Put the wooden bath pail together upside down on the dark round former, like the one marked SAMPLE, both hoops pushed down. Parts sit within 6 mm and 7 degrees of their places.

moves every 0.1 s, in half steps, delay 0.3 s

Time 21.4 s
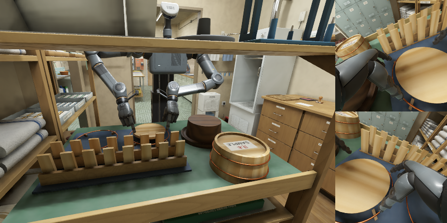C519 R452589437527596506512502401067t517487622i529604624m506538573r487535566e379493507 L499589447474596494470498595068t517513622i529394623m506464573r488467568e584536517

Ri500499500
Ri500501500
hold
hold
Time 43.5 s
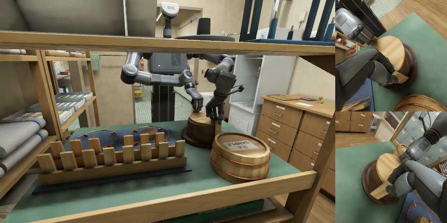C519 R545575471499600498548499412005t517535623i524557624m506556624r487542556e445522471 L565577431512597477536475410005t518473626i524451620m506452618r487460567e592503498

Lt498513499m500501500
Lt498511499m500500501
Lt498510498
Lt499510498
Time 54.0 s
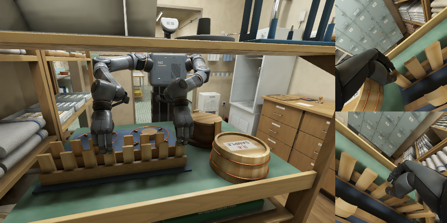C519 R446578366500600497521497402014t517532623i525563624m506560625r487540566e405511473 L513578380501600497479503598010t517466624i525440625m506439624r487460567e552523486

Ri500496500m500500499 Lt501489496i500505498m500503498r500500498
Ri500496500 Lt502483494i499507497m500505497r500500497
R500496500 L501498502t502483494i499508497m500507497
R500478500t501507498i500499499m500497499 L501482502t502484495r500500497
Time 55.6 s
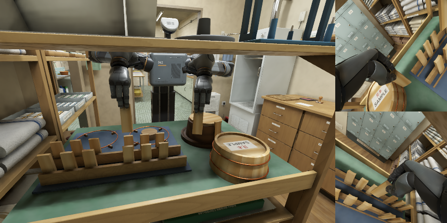C519 R463540383499600496515496401006t517535623i524557624m506557624r487540559e399495478 L534548396500600495521505598006t517464623i524442625m506442624r487459557e590514494

R597502602502504499500r500501499e525500479 L568484550502552499500
R594502601e534504472 L565490548502552501500
R594502601500502500500e545504467 L563496547502552501500
R594502599500502500500 L560500546502552501500
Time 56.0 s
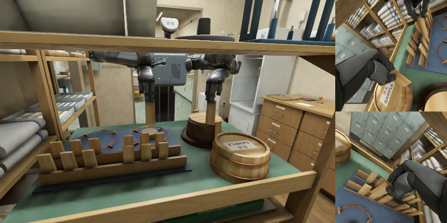C519 R483540404499600496512496401006t517535623i524557624m506557624r487541557e400494478 L549542408498600496556504583006t517464623i524442625m506442624r486458556e606511506

R594502601502504501500 L558500544502554501500
R596500600 L555502541501554502500
R596500598500502500500e594502457 L554506539500554500500
R594500599500502500500e604498463 L549516536502554499500
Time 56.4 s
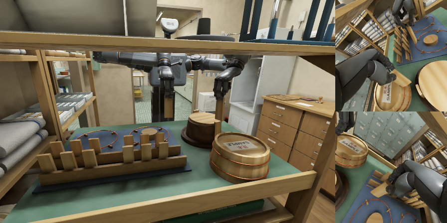C519 R503541426499600496509496401006t517535623i524557624m506556624r487542557e408496471 L562541419497600498583504555006t517464623i524442625m506442624r486458556e612511513

R594500601500502500500e616500470 L542526532502552499500
R594502599502502499500e621490481 L532540524502552499500
R594500599e622448498 L521552517502554499500
R594502599500502500500e629418516 L511556509502554499500
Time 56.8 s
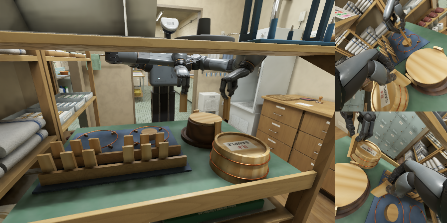C519 R524541447499600496507496400006t517535623i524557624m506556624r487542557e428496462 L573543427496600499598504519006t517464623i524442625m506442624r486458556e613511514

R589512596e626434528 L504556505502552499500
R571548578502502499500 L499556502502552499500
R550586555 L498556501502552499500
R525606524 L495552497501552498500
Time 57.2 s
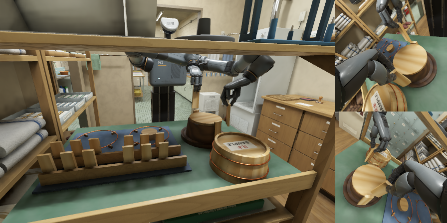C519 R545542469499600495506495400006t517535623i524557624m506556624r487542557e455487461 L577554430496600501598505479006t517464623i524442625m506442624r486458556e609514509

R507606504e528548503 L495550497501548498500
R499586498e515536502 L496542499499536498500e463498473
R498560499499500498500 L499532502499520498500e481492484
R498530501 L501518502499508498500
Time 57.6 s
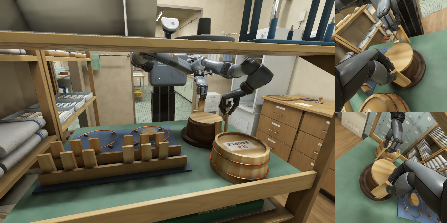C519 R554560479498600496505496400006t517535623i524557624m506556624r487542557e474490464 L577566430496600504583505444006t517464623i524442625m506442624r486458556e598517500

R500508500500500500500
R500500500
hold
R499500498
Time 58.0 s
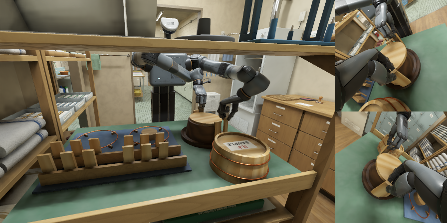C519 R554571478499600496505496400006t517535623i524557624m506556624r487542557e476496465 L577572430497600504574505433006t517464623i524442625m506442624r486458556e593517496

R500504492504498501500 L496504509498498499500
R500510484509496502500 L492508517496496499500
R502512483509496502500 L488510518
R500512485 L488510516498498499500
R499510488502498499500 L488510510499500498500
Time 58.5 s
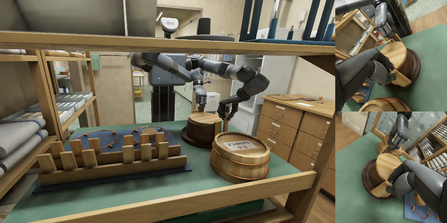C519 R554571478498600497505497400006t517535623i524557624m506556624r487542557e476497464 L577572431498600503575504434006t517464623i524442625m506442624r486458556e594517497

R496510493502496499500 L491510505500504500500
R496508495 L492508502
R497506497 L494506502
hold
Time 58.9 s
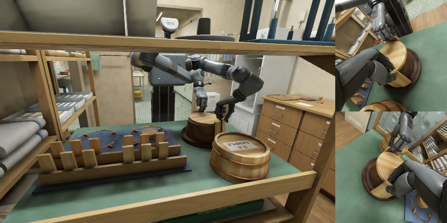C519 R554574475498600501507501400006t517535623i524557624m506556624r487542557e473498463 L574574434499600501576502435006t517464623i524442625m506442624r486458556e599519501

hold
hold
L500500500
Rt500507498i500497499m500497499 Lt501492498i500504499m500504499
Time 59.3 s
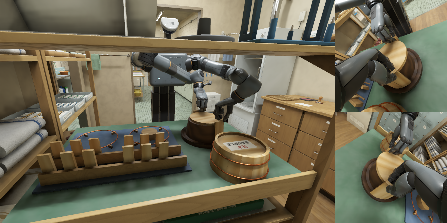C519 R554575474498600502509502400006t517535623i524557624m506556624r487542557e472498463 L573575434499600501575502433006t517464623i524442625m506442624r486458556e598520501

R500506500t499500500i500499500m500499500 L500502500t500499500i500501500m500501500
Rt500499500i500501500m500501500 Lt500501500i500499500m500499500
R499506502t500498500i500502500m500502500 Lt500501500i500498500m500498500
Rt501498500i500503500m500503500 Lt500501500i500497500m500497500
R498502501t500498500i500503500m500503500 L500500500t500502500i500496500m500497500
R498488501t500492500i501510500m500509500r500499504 L500488500t500509499i501490500m500492500r500501504
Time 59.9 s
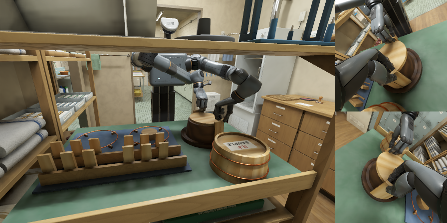C519 R554575473498600502509502400008t516533624i524558624m506557624r487542557e473498463 L573576435499600501575502433008t517466624i525442625m506441625r486458556e598520501

R497468497t500493500i501513501m500509500r500499505 L499468498500498500500t500509499i501488500m500492500r500501505
R477458484i501509500r500499505 L489458489500484500500i501493500r500500506
R444466462i500503500r500499506e434468485 L472464473500462500500t500503500i500498500r500501506
R413480441500498500500i500499500e402470483 L455476456500448500500r500501505e494490493
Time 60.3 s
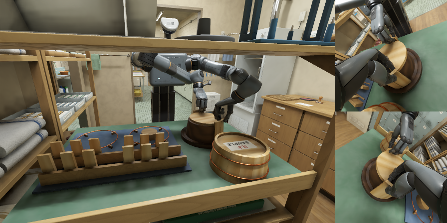C519 R554574474498600502509502400015t516530624i525561624m506561624r487542558e472498463 L573575435499600502574502433015t517469624i525437625m506437625r487458557e598520501

R397492427r500500504e382478487 L446488446500442500500e491492490
R390498425500498500500e377484499 L445496443500440500500r500500502
R390500425e374488510 L445498443499440502500
R392498426498498501500e377490521 L445496445499442502500
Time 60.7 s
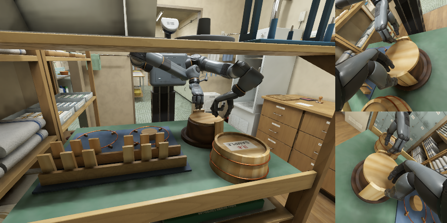C519 R543567466498600501509502400028t517524624i526570624m506569624r487540565e459492460 L568567429499600501588502453029t516476623i526430624m506431625r487459565e598517500

R392498426e382490532 L444496447498442501500
R392498424500498500500e388486543 L441498450498442501500
R391498422500498500500e392490551 L435500454498442501500
R392498424498498499500e403494556 L433500458496440501500
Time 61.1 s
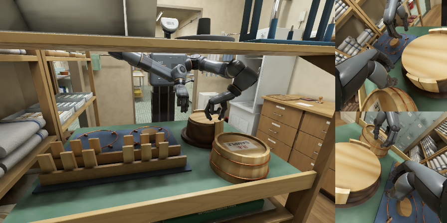C519 R522567451498600501510501401028t516524624i526569624m506569624r487540567e431489462 L558567418498600501599502490028t516476623i526431624m506431625r487460567e596517498

R392500424498498499500e417496558 L430498463496440501500
R392500424498498501500e429492559 L429500470498442501500
R392500424498498501500e441492556 L425500475498442501500
R392502424498496501500 L422502480498442501500
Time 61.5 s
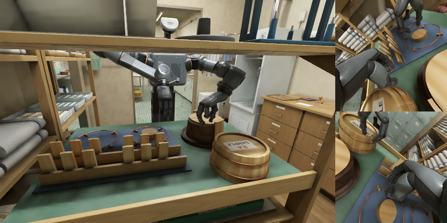C519 R499566435498600501512501401028t516524624i526569624m506569624r487540567e408487472 L545566408498600500595502532028t516476623i526431624m506431625r487459567e594517497

R392502424499496498500 L419502485496442501500
R391502422499498498500 L421504491498442501500
R391500422498498499500 L420502495498442501500
R392502424496496499500 L418504498498442501500
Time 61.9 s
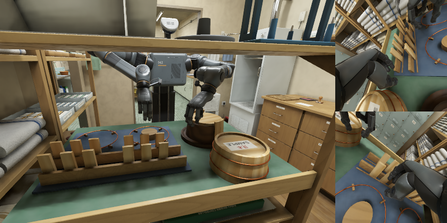C519 R472567416498600499515499401028t516524624i526569624m506569624r487540567e395486484 L527566401499600499568502573028t516476623i526431624m506431625r487459567e591516495

R392502424496496501500e497496505 L419504500498442499500
R394504425498496501500e505496495 L421506499498442499500
R407508432498496499500e509502487 L424514496499442498500
R425518448e510508485 L438526494499448498500
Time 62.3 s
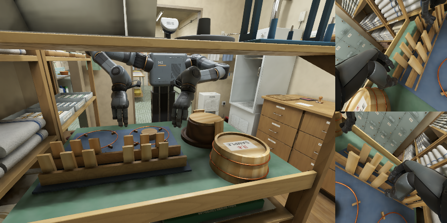C519 R449567399499600498518498402028t516524624i526569624m506569624r487540567e390487490 L510567399499600498531502595028t516476623i526431624m506431625r487459567e581518490

R451526466498498501500e512510482 L457532495498460499500
R474526482 L479528498498476499500
R492512494
L500502500500498500500
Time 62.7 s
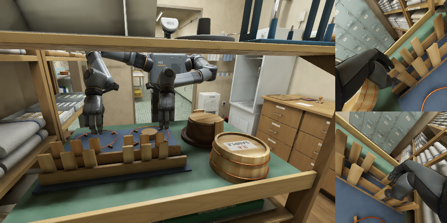C519 R429569385500600497520497402028t516524624i526569624m506569624r487540567e392487488 L495570398501600497490503599028t516476623i526431624m506431625r487459567e560520485

hold
hold
R500510500498500501500t500506500i500496500m500495500 L500510500t500495500i500504500m500505500
R502518499 L500520500
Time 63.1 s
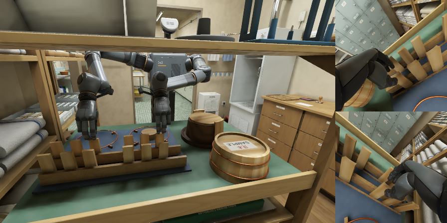C519 R425573383500600497521497402028t516524624i526569624m506569624r487540567e393488486 L492573397501600497479504598028t516476623i526431624m506431625r487459567e554522485

R504522499498498501500i500496500 L501524502i500504500m500505500
R502520499t500505500i500495500m500495500 L501520502t500496500i500504500m500505500
Rt500504500m500495500 L500512500t500497500i500504500m500505500
Rt500504500i500495500m500495500 L500504500t500497500i500504500m500505500
